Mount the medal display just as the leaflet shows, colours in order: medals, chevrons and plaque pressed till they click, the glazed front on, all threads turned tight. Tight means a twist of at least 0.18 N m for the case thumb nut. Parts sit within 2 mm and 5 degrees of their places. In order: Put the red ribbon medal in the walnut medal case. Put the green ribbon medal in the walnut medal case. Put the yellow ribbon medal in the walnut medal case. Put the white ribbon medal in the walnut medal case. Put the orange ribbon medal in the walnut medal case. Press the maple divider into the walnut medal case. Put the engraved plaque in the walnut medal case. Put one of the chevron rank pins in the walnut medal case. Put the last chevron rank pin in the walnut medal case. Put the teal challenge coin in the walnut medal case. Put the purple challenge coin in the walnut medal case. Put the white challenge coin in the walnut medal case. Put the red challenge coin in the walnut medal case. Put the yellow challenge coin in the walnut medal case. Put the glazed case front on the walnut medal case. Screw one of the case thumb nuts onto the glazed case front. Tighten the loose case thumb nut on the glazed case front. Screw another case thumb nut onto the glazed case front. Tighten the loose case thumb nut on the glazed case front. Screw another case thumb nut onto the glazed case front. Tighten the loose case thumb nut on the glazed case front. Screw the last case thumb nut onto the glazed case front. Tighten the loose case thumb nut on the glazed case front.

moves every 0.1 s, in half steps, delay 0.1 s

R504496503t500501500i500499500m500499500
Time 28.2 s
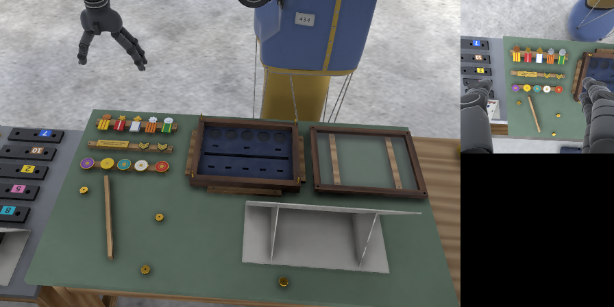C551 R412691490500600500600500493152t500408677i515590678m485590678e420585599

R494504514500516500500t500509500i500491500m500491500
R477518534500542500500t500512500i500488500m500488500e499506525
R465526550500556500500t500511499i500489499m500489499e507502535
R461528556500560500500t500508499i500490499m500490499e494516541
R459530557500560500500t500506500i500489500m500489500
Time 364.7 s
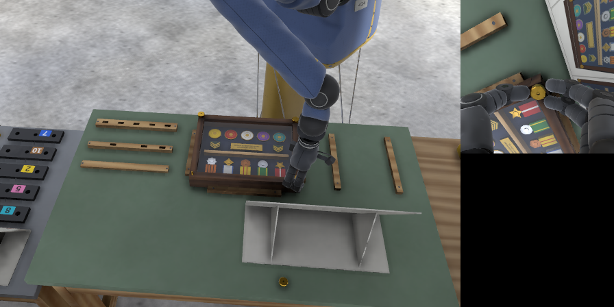C551 R556759430500600500448500415023t500476659i515522660m485522660e483611484

R501496502499504498500
R501496502500506500500t500504500i500495500m500495500
R501498502500514500500t500500499i500501500m500499499
R501498502500544500500t500502498i500500499m500498498
R499498503501578502500t500501498
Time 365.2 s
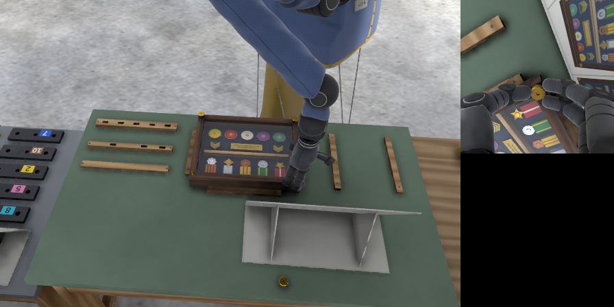C551 R556759430501600500443501418017t500479659i515518660m485519661e483612484

R499498503501594502500t500502499
R500496500498596501500t500502499i500499500
R500496500498596501500t500503499i500498500m500498499
R500496500500596500500i500498499m500497499
R500498500500596500500t500504498i500498499
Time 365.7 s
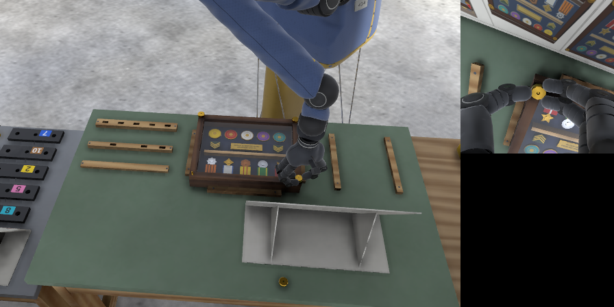C551 R556759430500600500401500488015t500480658i515517659m485518659e480616484

R498498501501596502500m500496498
R499498503501594502500t500505498i500497499m500494498
R499498503500594500500
R499496503500596500500
R499496503500596500500
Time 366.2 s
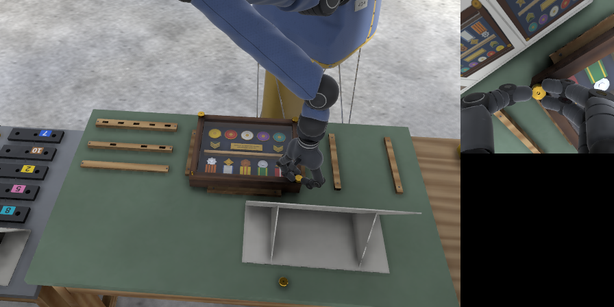C551 R556759430500600500431500572013t500481657i515516659m485518659e477621484

R499498503500596500500
R500498504501596502500
R500498504501596502500
R500498504500594500500
R500498504500592500500
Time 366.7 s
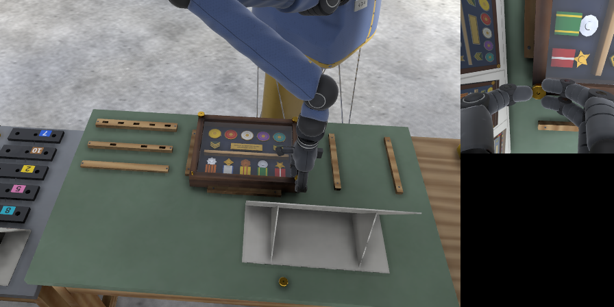C551 R555759430500600500516500599013t500481658i515516659m485518660e474625484

R500498504500592500500
R502498504500590500500
R502496504501590502500
R502496504501592502500
R504498503500592500500
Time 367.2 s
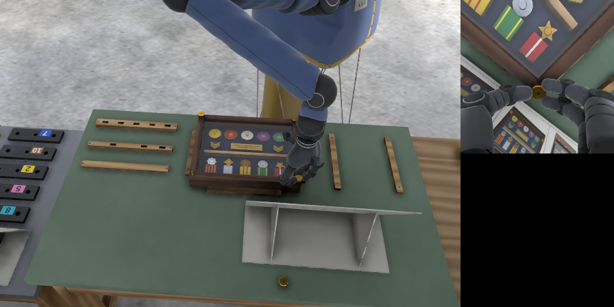C551 R555759430500600500586500551013t500481658i515516659m485517660e472629485

R504498503500592500500
R502496504500592500500
R504496503500574500500e495518498
R504498503500536500500
hold
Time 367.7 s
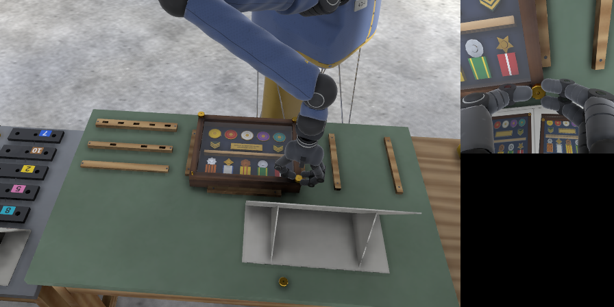C551 R555759431500600500595500470013t500481658i515515659m485517660e471632485

hold
R503498501500496500500
R502498504500488500500t500502499i500499499m500498499
R502496504500458500500t500499500i500501500m500501500
R501498502498426501500t500498500i500502500m500502500
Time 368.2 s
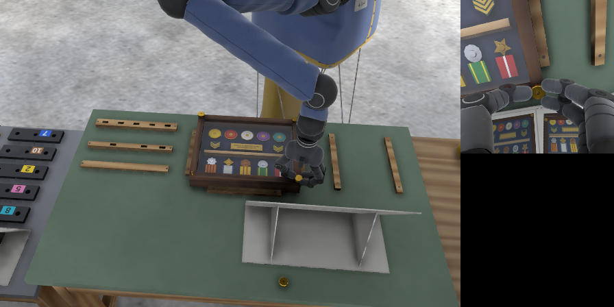C551 R555759431501600500595499470013t500480658i515515659m485517660e471632485

R501498502498410501500t500497500i500504500m500504500
R501496502500408500500t500497500i500504500m500504500
R500496500500410500500
R500498500499412498500t500498500
R501498502499412498500t500499500i500502500m500501500
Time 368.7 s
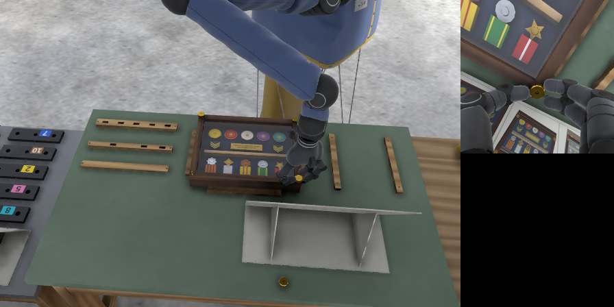C551 R555759430500600500588500547022t500476658i515519659m485521660e472629484

R499496503500416500500i500502501
R499496503500448500500i500502501
Rt500501501
hold
hold
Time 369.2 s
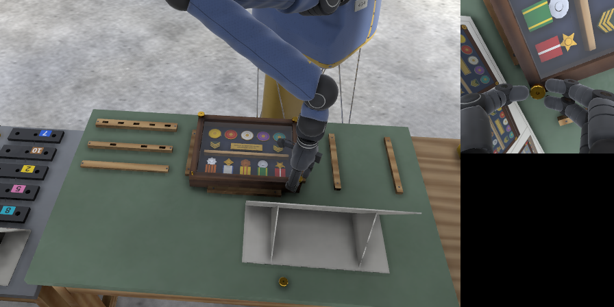C551 R555759430500600500549500587024t500476658i515522659m485522660e474627485

Rt500505500i500496501m500495500
R501498502498504501500t500505500
R499498503498506501500t500500499i500495500m500495500
R500498504500506500500t500498500i500495500m500495500
R500498504500510500500i500495500m500501500
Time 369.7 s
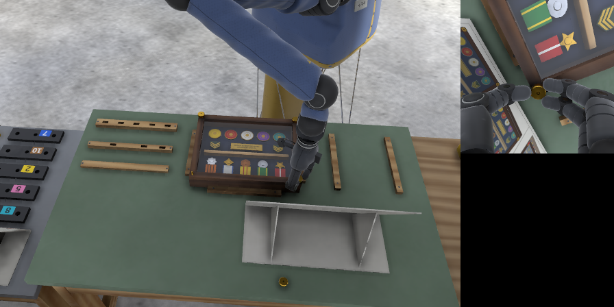C551 R555759430500600500551500586017t500478659i515518660m485518660e474627485

R501498502500518500500i500499500m500499500
R501498502500540500500t500506497i500497498m500496498
R499498503500562500500t500511494i500494496m500491496
R499496503500572500500t500512494i500492495m500490495
R501496502500574500500t500511495i500491495m500490495
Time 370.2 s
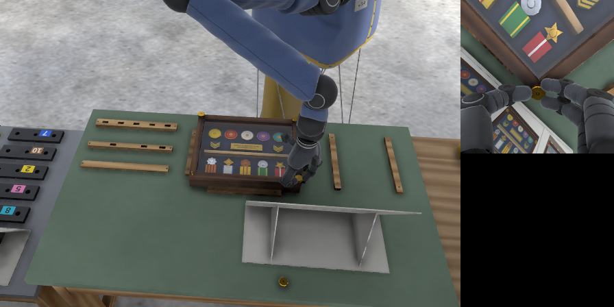C551 R555759430500600500579500561012t500481657i515514660m485516660e473628485

R502496504500576500500t500509495i500492495
R502494504500576500500t500510495i500491495m500490495
R502494504500574500500t500511494i500490494m500489494
R502494504500574500500e491518500
R502494504500576500500t500513494i500489494m500486494
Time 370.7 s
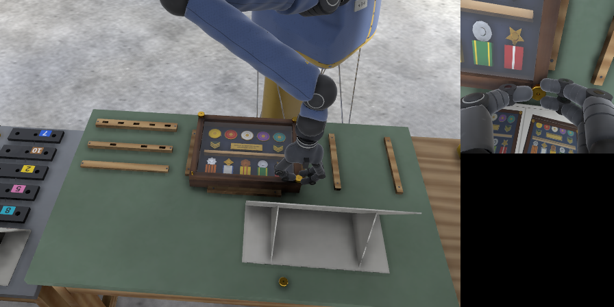C551 R555759431500600500600500494011t500481657i515514660m485516660e472630485

R503494501500570500500
R503496501500544500500
R503496501500516500500
hold
hold
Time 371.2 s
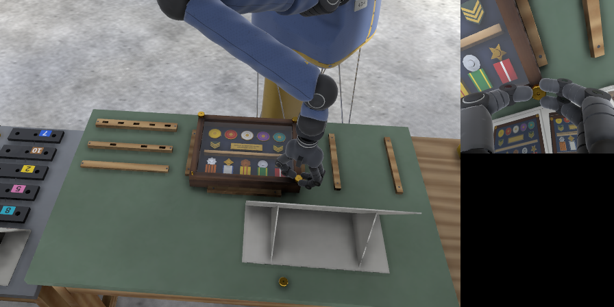C551 R555759431500600500589500455010t500481657i515512660m485516660e471633484

R501496502500528500500
R503496501500552500500
R503496501499538498500
R501496502499514498500
hold
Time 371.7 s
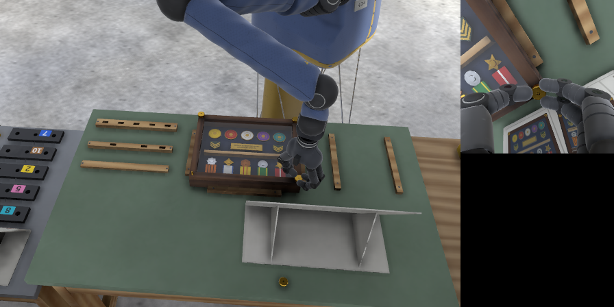C551 R555759431500600500576500435010t500481658i515512660m485516660e470634484

hold
R503496501500528500500
R503496501500552500500
R503496501499538498500m500485492
hold
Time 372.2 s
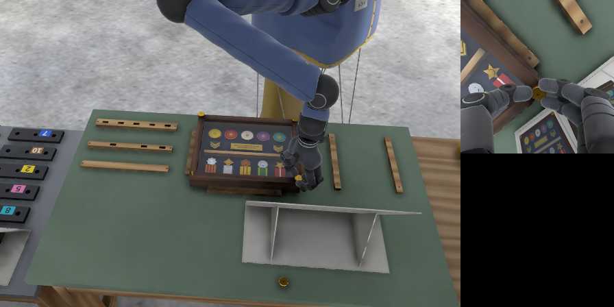C551 R556759431499600500560500420010t500481657i515511660m485517661e470635484

hold
R500494500t500510496i500494496m500487494
Rt500503498i500498498m500495498
R500492500t500499500i500501500m500501500
R500488500t500498500i500503500m500502500
R498476501t500497500i500504500m500503500
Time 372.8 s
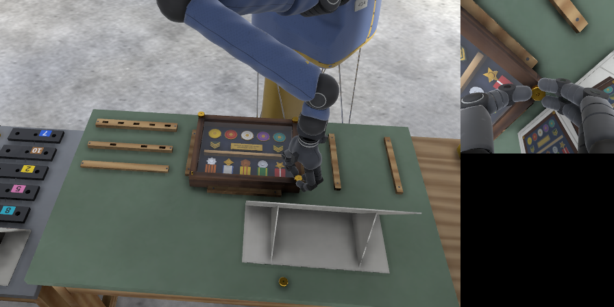C551 R556759431500600500558500418013t500479658i515511660m485519661e470635484

R498464501t500496500i500505500m500504500
R499448498t500495500i500512499m500505499e508456516
R499432494500494500500t500497500e517442516
R497420486500464500500i500507500e512448519
R496418479502432499500t500500501e511456517
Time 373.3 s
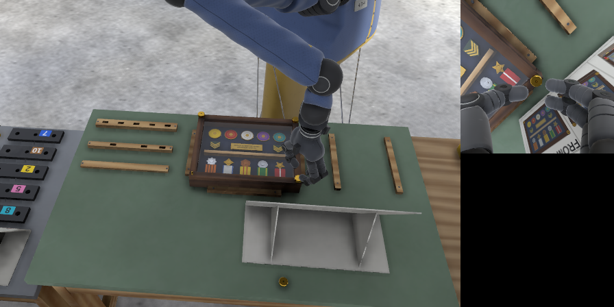C551 R555746429500600499562499422027t500474658i515523660m485524660e471626488

R493420474502420499500
R491422469500418500500
R491424464500418500500
R491428460500418500500m500499500
R490430458500420500500
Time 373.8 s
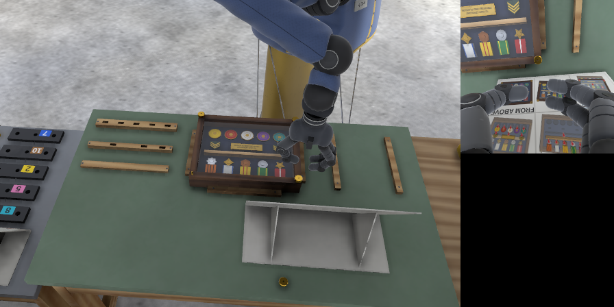C551 R553724420500600500599500487028t500474659i515524660m485525660e475613493

R490430458500420500500
R491430455498418501500
R491432455497418499500e544444502
R489432456499418498500
R488432454500420500500
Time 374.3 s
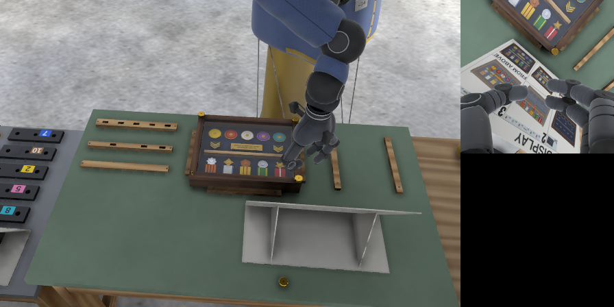C551 R550706407500600501579499561027t500474659i515524660m485524660e485598494

R488436450498420501500
R488442446497418499500
R486450442497422499500
R486460442498428501500e556478474
R488468441498430501500
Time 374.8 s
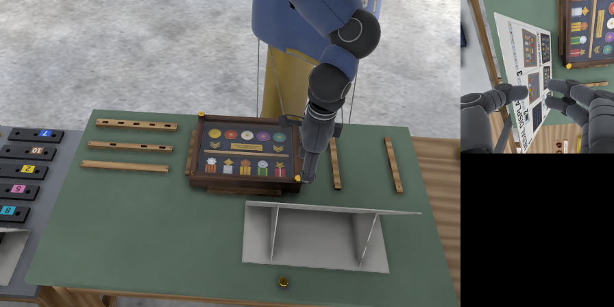C551 R547691392500600501515499599027t500474659i515524660m485524660e502584493

R486474433499424498500
R482480426499418498500
R481488420497414499500
R481496415497410499500
R480510413497406499500
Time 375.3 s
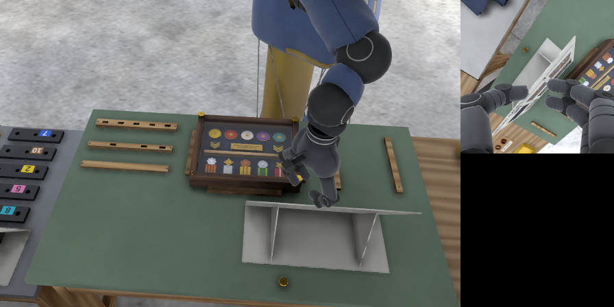C551 R543686370500600501442499581027t500474659i515524660m485524660e523578484

R480528416497404499500
R481550431496404497500
R484574452496404497500
R488588477495426498500
R495594496495464498500
